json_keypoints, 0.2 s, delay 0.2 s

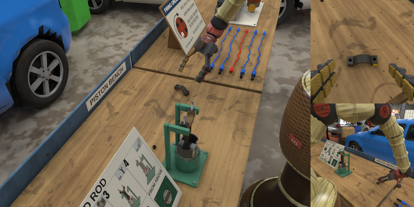R 404 -503 79, 63 25 -73, 38 -93 0, 104. Base. Camera 845 473 814, -20 -73 -65, -95 30 -5
{"arm": {"points": [328.4, -533.9, 166.8, 380.7, -446.0, 78.7, 427.6, -560.7, 79.2]}, "base": [0.0, 0.0, 0.000]}

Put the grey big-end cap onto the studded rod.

{"arm": {"points": [341.3, -528.0, 152.9, 393.5, -440.1, 64.7, 440.5, -554.8, 65.2]}}
